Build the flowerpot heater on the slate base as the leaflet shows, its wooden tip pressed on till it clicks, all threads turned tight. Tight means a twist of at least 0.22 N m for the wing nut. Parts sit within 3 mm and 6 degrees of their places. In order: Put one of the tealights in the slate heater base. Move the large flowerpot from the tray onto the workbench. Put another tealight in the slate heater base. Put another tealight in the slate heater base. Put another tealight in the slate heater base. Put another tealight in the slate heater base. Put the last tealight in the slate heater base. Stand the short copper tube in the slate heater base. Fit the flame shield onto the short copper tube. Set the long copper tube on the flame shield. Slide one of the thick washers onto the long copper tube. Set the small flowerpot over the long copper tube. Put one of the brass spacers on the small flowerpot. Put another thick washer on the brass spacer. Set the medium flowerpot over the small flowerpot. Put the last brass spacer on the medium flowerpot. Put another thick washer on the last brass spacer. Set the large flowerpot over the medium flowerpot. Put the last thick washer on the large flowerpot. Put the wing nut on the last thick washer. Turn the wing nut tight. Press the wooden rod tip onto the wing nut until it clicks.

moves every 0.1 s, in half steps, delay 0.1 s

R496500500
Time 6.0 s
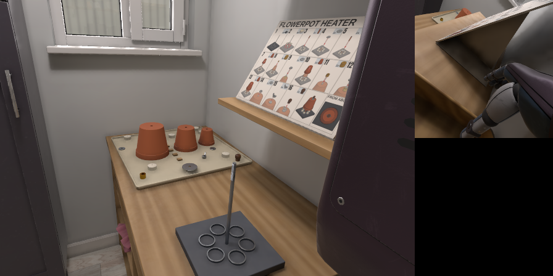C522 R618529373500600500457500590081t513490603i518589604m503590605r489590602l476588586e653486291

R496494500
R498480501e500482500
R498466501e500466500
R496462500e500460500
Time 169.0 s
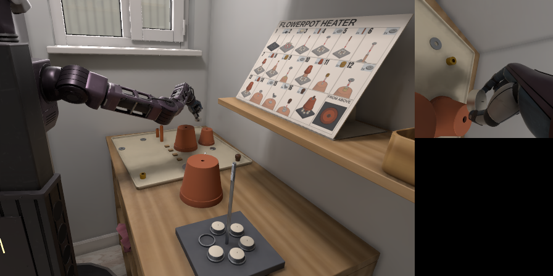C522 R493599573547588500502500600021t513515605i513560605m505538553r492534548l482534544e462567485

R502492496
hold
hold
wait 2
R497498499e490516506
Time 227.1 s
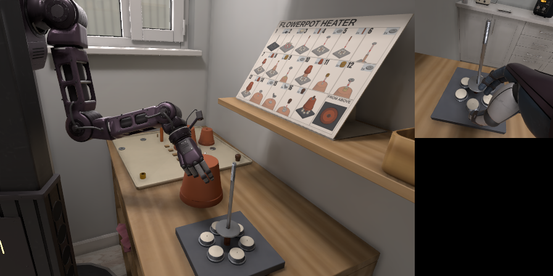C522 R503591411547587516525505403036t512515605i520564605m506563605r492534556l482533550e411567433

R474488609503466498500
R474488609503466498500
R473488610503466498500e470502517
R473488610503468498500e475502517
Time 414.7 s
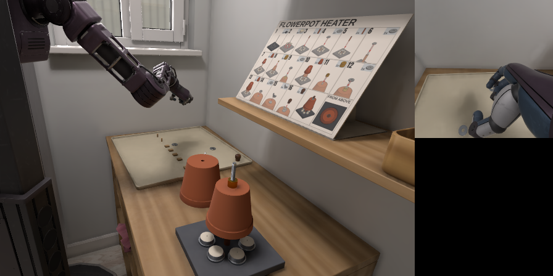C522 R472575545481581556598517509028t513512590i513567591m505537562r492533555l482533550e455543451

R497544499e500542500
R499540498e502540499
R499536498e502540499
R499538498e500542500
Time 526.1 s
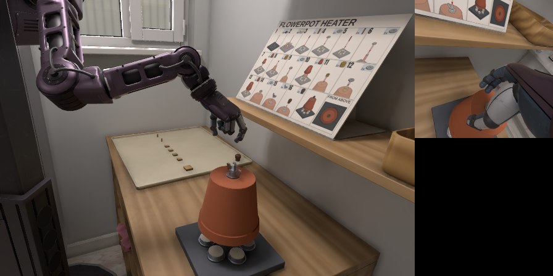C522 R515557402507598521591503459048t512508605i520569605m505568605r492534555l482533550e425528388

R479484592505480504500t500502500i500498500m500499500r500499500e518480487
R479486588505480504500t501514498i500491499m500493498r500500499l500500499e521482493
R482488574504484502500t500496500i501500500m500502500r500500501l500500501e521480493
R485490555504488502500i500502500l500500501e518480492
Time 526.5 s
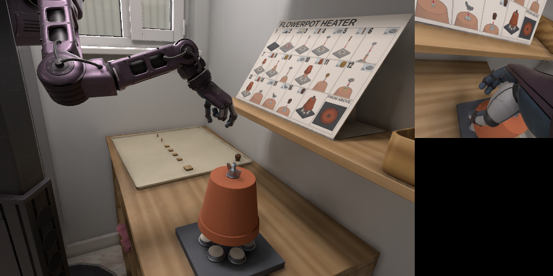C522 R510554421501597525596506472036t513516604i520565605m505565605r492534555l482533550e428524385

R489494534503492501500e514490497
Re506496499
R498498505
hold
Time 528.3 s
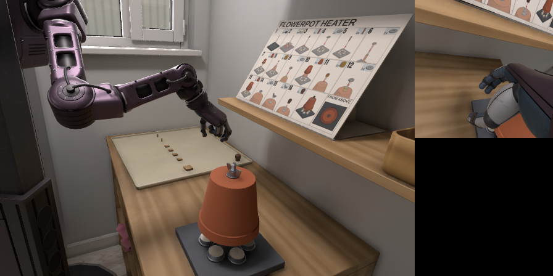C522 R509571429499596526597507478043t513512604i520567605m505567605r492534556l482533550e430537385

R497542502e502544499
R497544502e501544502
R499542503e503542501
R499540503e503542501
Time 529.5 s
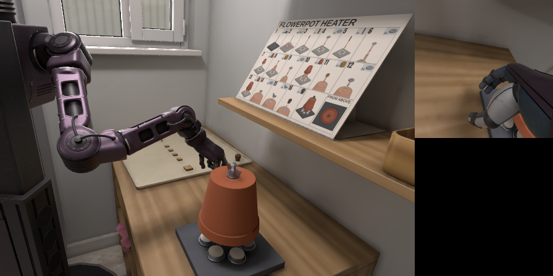C522 R509598429499596526597507478043t513512604i520567605m505567605r492534556l482533550e430565385

R498540504e503542501
R498540504e503542501
R498542501e503542501
R498542501e501542502
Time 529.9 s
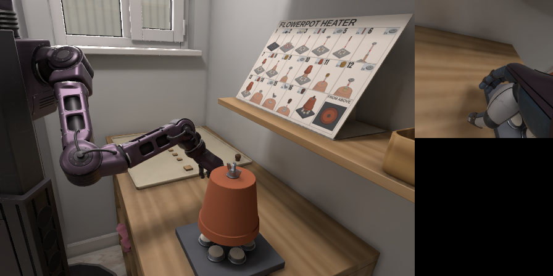C522 R509607429499597526597507478043t513512604i520567605m505567605r492534556l482533550e430574385

R498540501e503540501
R498536504e503540501
R499532503e503538498
R498524501e505532497
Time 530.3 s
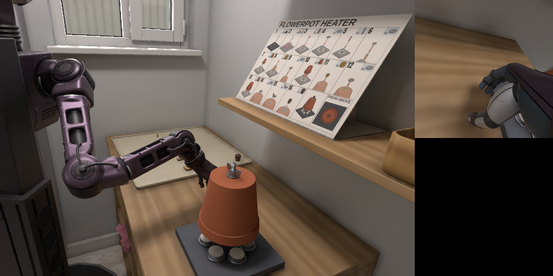C522 R509615429499596526597507478043t513512604i520567605m505567605r492534556l482533550e430583385

R498514501e503520498
hold
R498502504
hold
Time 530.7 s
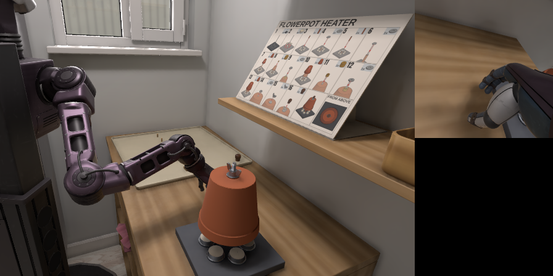C522 R509618429499597526597507478043t513512604i520567605m505567605r492534556l482533550e431587384

hold
hold
R509500516
R522500531502500499500
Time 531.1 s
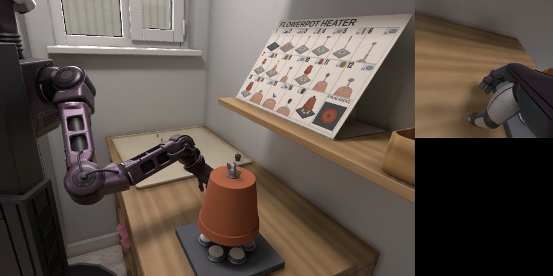C522 R509618429499597526597507478043t513512604i520567605m505567605r492534556l482533550e431587384

R539502552
R552504567502502496500e567488533
R560504577e574484541
R561502578502502496500e570492555
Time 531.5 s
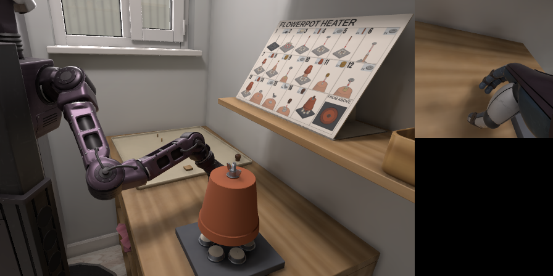C522 R518619440500596528597506478043t513512604i520567605m505567605r492534556l482533550e440587390

R559500584504502495500e565498566
R558500586
R551498586502502495500
R544494590503502494500
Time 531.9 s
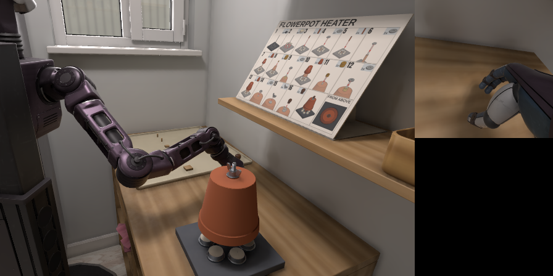C522 R531620458502595530597505477043t513512604i520567605m505567605r492534556l482533550e454585403

R536492597502498496500
R528490599501496497500
R521486601500496496500
R513484601500496496500e536474572
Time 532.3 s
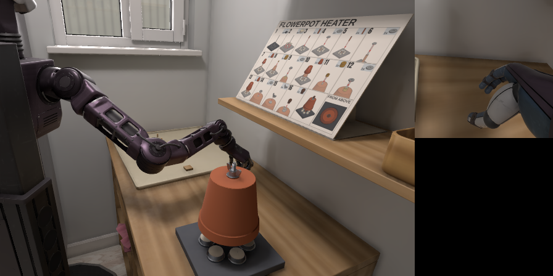C522 R538618478504595531598503478043t513512604i520567605m505567605r492534556l482533550e464583419

R506482600499494498500
R505480598499494498500
R504480597
R502482589501496497500
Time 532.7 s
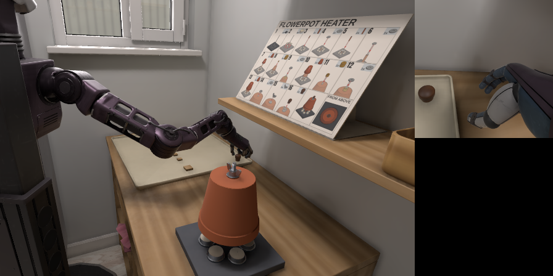C522 R541615499505595530598501482043t513512604i520567605m505567605r492534556l482533550e471578435

R502484568
R499490547502496499500
R499494523
R498498508
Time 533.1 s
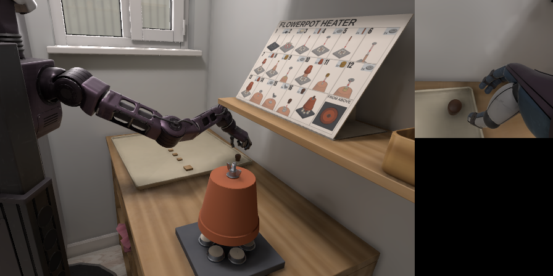C522 R541612512504595530599501484043t513512604i520567605m505567605r492534556l482533550e472575449

hold
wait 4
R498500497
hold
hold
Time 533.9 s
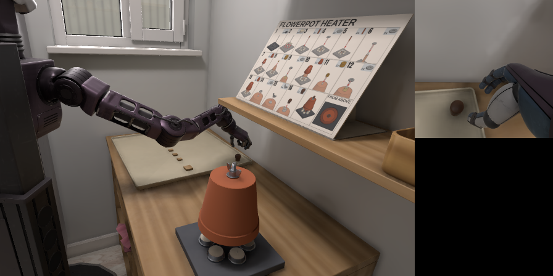C522 R541612512504595531599500484043t513512604i520567605m505567605r492534556l482533550e472575450

hold
R499510510
R499524523499500498500
R501536534
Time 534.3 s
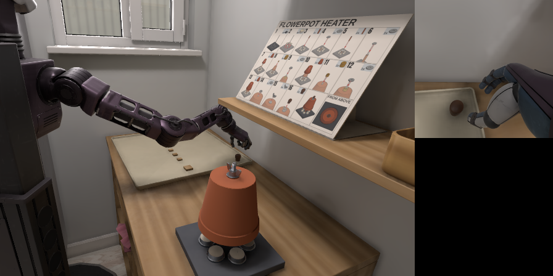C522 R541613513505595531599500484043t513512604i520567605m505567605r492534556l482533550e472575450

R501540534
R499540523
R500536512
R499532503
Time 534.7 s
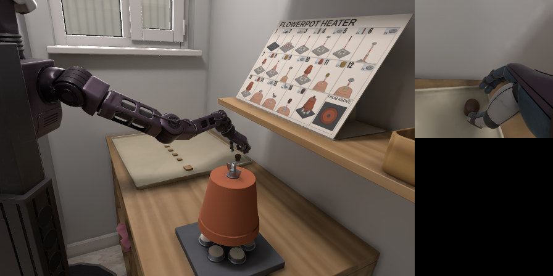C522 R542622519505595530599500484043t513512604i520567605m505567605r492534556l482533550e469576460

R497528499
R497516499
R497504499
hold
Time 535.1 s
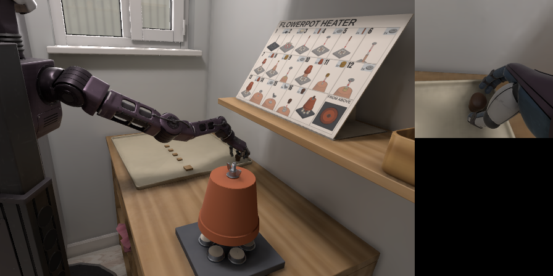C522 R542628520505595530599500484043t513512604i520567605m505567605r492534556l482533550e467577463

hold
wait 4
R498496497
hold
hold
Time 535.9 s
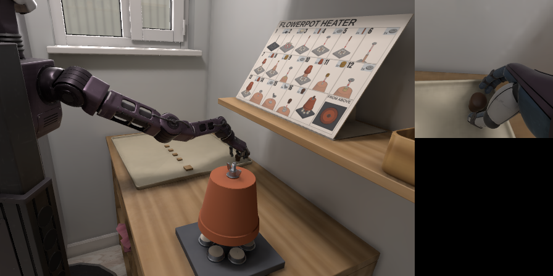C522 R542628519505595530599500484043t513512604i520567605m505567605r492534556l482533550e467577463

hold
R497500502t500506500i500495500m500495500
R497502502
R497502502i500495500m500495500
Rt500504500i500495500m500495500
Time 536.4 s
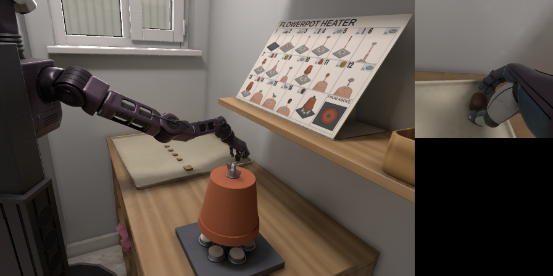C522 R542628520505595530599500484035t513516604i520563605m505563605r492534556l482533550e467577463

Rt500504500i500495500m500496500
Ri500495500m500496500
Rt500504500i500495500m500496500
Rt500504500i500495500m500496500
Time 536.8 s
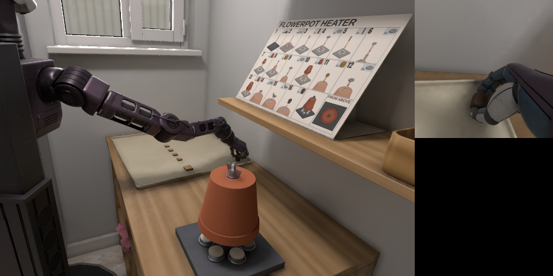C522 R542628520505595530599500484025t513520604i520558605m505558605r492534556l482533550e467577464

Rt500499500m500495500
Rt500508498i499496499m500497499r500500499l500500499
Rt501518495i499492497m500494497r500500497l500500498
Rt502526491i499490496m500491496l501500498
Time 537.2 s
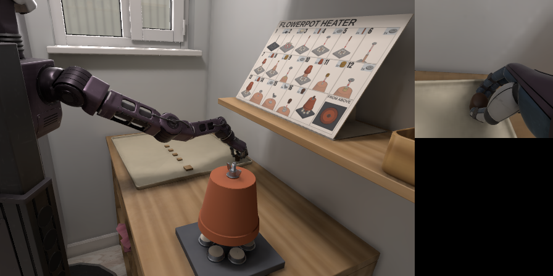C522 R542628520505595530599500484022t513520604i520554606m505555605r492534555l482533550e467577464

Rt502524492m500491496r500500498l501500498
Ri498488496m500489496r500500498l501500498
Rr500500498
Rr500500498l500500498
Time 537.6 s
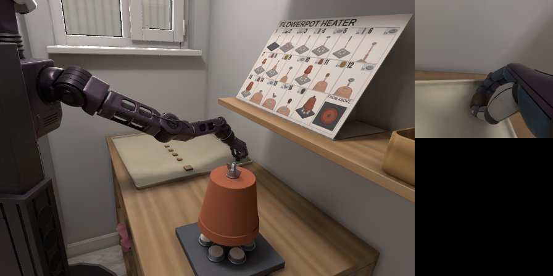C522 R542628520505595530599500484020t513523604i520554605m506555605r492534552l483533547e467577464

hold
R497488499t503523492r500500498l500500498
R497470499
R493458483r500500498l500501498
R485456458
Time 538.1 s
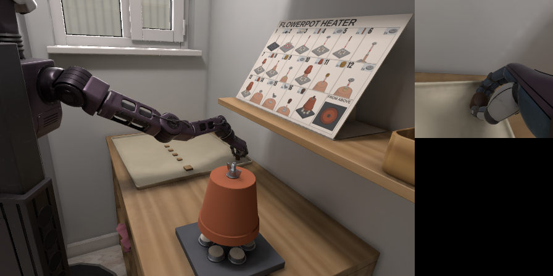C522 R542626520505595530599500484020t513522604i520554605m506555605r492534550l482533545e467577462

R476464433
R469470414m499489495r499501499l500501499
R464476403501500502500
R463478399
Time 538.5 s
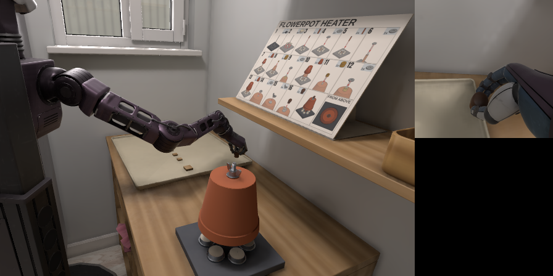C522 R538618508506595530599499484019t513522604i520554605m506555605r492534548l482534543e470578443

R465478398
R467476397r500501499e474506402
R467478397e476486396
R465478398e476468394
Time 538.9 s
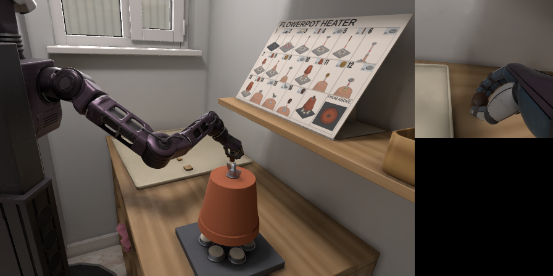C522 R531613486505595531599500484019t513522604i520554605m505555605r491535547l482535543e467581421

R465478398e465476402
R467478397498502501500e453490414
R468478399e447496422
R468478399e438506432
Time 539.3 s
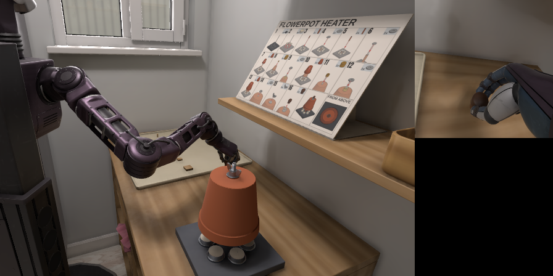C522 R524608465506595531599500483019t513522604i520554605m505555605r491535547l482535543e459577400

R467478397
R466478400
R468478403
R468480408
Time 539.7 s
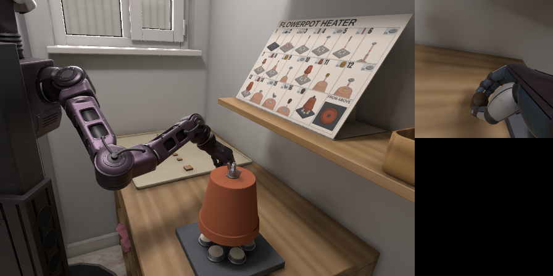C522 R518604443506595530599500483019t513522604i520554605m505555605r491535547l482535543e446577386

R473482421499500498500
R480486440e456504479
R487492466e475514496
R493496488e490512503
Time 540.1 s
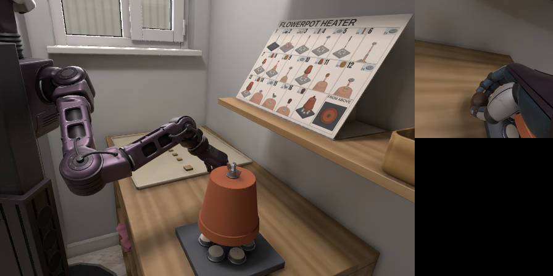C522 R512600426506595530599499483019t513522604i520554605m505555605r491535547l482535543e434575377

Re499504503
R498500501
hold
hold
R499494503
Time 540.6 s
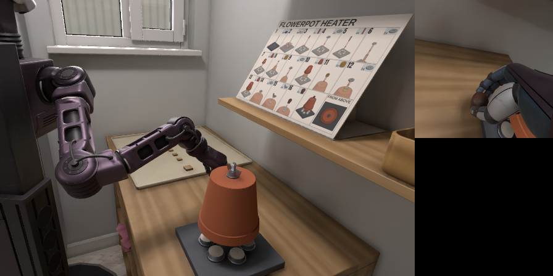C522 R512600424506595530599499483019t513522604i520554605m505555605r491535547l482535543e432577377

R499486503e504486500
R498476504e503474501
R498466504e501466502
R497458502e501460502
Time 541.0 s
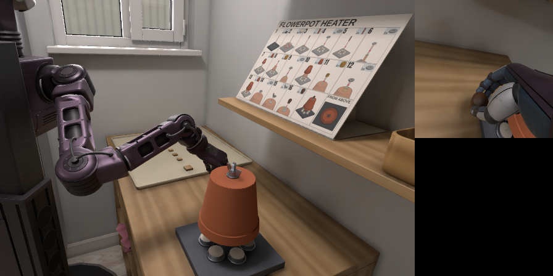C522 R512597424506595530599499483019t513522604i520554605m505555605r491535547l482535543e432574377

R498450501e503454501
R498444501e504450500
R499446503e504450500
R499454503e503454501
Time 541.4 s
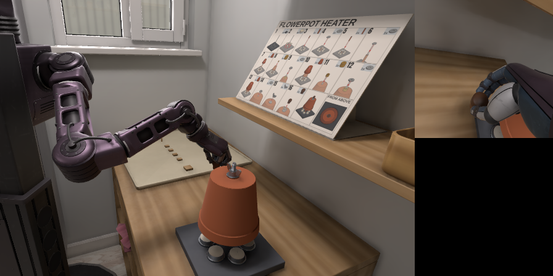C522 R512587424506595530598499483019t513522604i520554605m505555605r491535547l482535543e432565377

R498458501e501456502
R497454502e502454499
R497454502e503456501
R498458504e503460501
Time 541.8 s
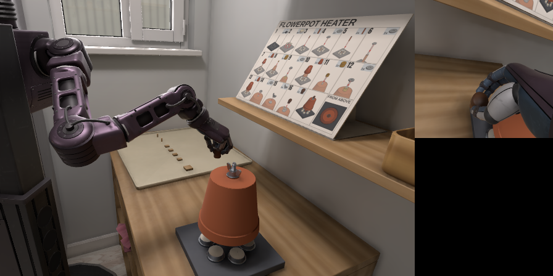C522 R512577424506595530598499483019t513522604i520554605m505555605r491535547l482535543e433555377

R499460503e503460501
R499462503e501462502
R498456501e501458502
R497456502e501456502
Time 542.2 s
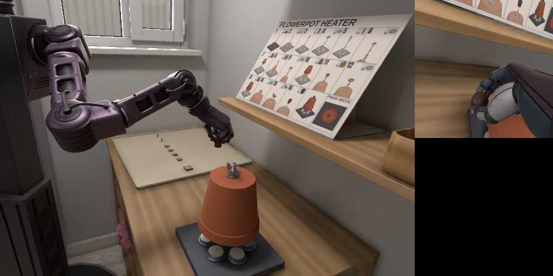C522 R512569424506595530599499483019t513522604i520554605m505555605r491535547l482535543e433547377

R497456502e501456502
R498456504e503456501
R499456503e503456501
R499456503e503458501
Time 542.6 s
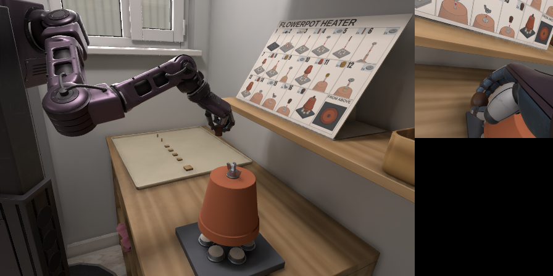C522 R512560424506595530598499483019t513522604i520554605m505555605r491535547l482535543e433537377

R497456502e501458502
R497458502e501458502
R497456502e501456502
R499454503e503454501
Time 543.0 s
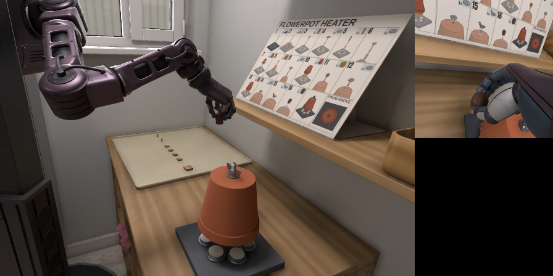C522 R512551424506595530599499483019t513522604i520554605m505555605r491535547l482535543e433529377

R499454503e503454501
R497456502e503456501
R497458502e501460502
R497462502e501462502
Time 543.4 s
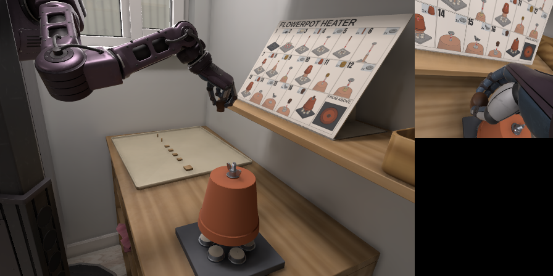C522 R512541424506595530599499483019t513522604i520554605m505555605r491535547l482535543e433519377

R498470504e499464503
R498480504e499474503
hold
R498496501
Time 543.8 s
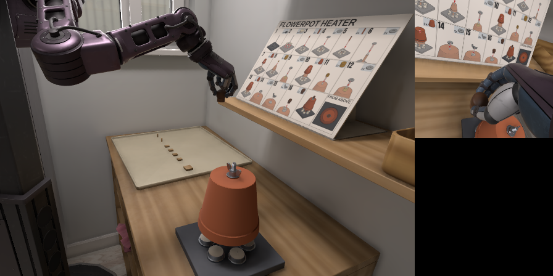C522 R512535424506595530599499483019t513522604i520554605m505555605r491535547l482535543e432512377

hold
hold
hold
R497502483500506500500
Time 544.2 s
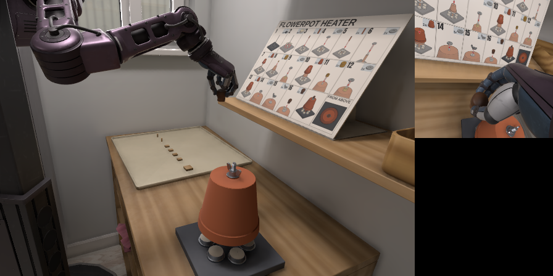C522 R512535424506595530598499483019t513522604i520554605m505555605r491535547l482535543e432512377

R499506462500514500500
R501512433500522500500
R501518412498528501500
R499524402498530501500
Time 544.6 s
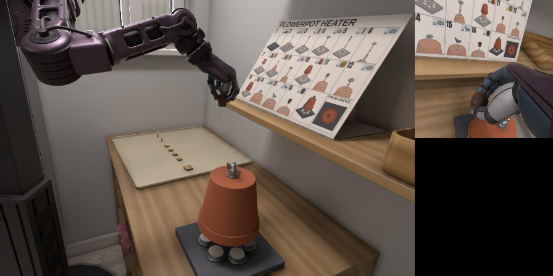C522 R512537413509595529596500471019t513522604i520554605m505555605r491535547l482535543e428513376

R500530399497532499500
R500540403497530499500e473526509
R499552409499528498500e477538520
R497560419499526498500e480536521
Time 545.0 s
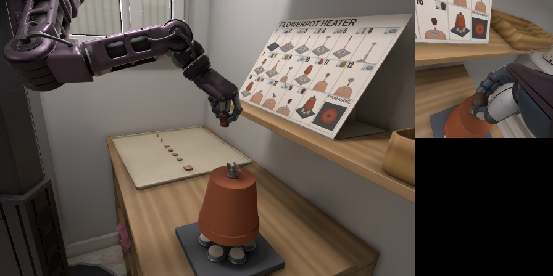C522 R513545392515595526587500451019t513522604i520554605m505555605r491535547l482535543e421515376

R495562427497524499500
R496550445498518501500
R495536464500514500500
R497516483
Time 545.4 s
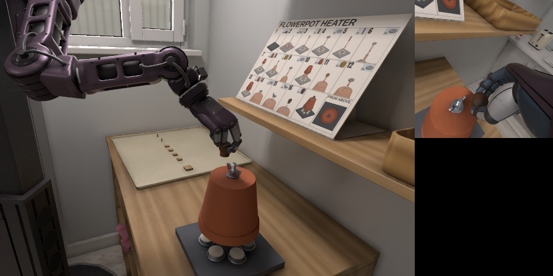C522 R513557378518596523579500439019t513522604i520554605m505555605r491535547l482535543e418521379

R498504497
R498498501497500499500
hold
hold
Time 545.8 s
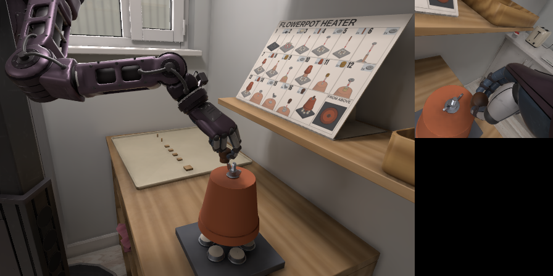C522 R513558376519596522578499437019t513522604i520554605m505555605r491535547l482535543e418522379

R505498513
R517500525499500498500
R527500535
R529504539498500497500
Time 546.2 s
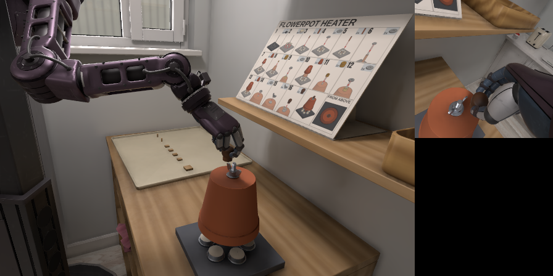C522 R515558379520596522578498437019t513522604i520554605m505555605r491535547l482535543e419523380

R522512531
R510516517
R499512507
hold
